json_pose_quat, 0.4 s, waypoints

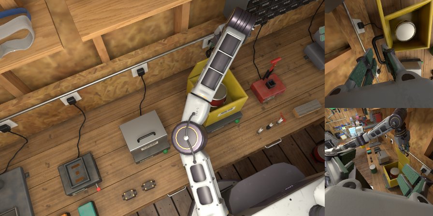R 447 -314 616, 19 92 -35, 83 -33 -44, 112. L 696 -78 438, 32 1 -95, -95 0 -32, 25. Camera 195 372 1308, 37 -14 -92, -43 -90 -3
{"right": {"position": [0.447, -0.314, 0.616], "rotation": [0.457, -0.742, -0.352, -0.342], "gripper": 0.112}, "left": {"position": [0.696, -0.078, 0.438], "rotation": [0.119, -0.698, 0.697, -0.114], "gripper": 0.025}}

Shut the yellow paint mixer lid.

{"right": {"position": [0.448, -0.314, 0.616]}, "left": {"position": [0.699, -0.078, 0.440], "rotation": [0.117, -0.698, 0.697, -0.112]}}
